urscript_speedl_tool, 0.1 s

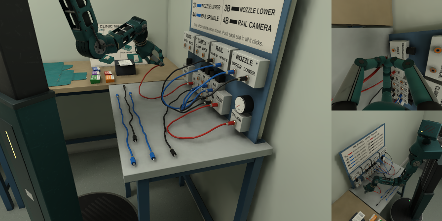R -18 306 1150, 67 66 33, 74 -55 -39, 0, tips 0 -11 150, 0 0 145, -10 6 151. Base. Camera 444, 1 46 89, 100 -2 0

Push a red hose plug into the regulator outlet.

speedl(in_tool([0.000, 0.043, 0.182, -0.46, -0.42, 0.28]), a=5)
rq_move(204)
set_thumb([0.000, 0.021, -0.020])
set_index([-0.030, -0.010, -0.040])
set_middle([0.030, -0.020, -0.040])
set_base([0.000, 0.000, 0.00])
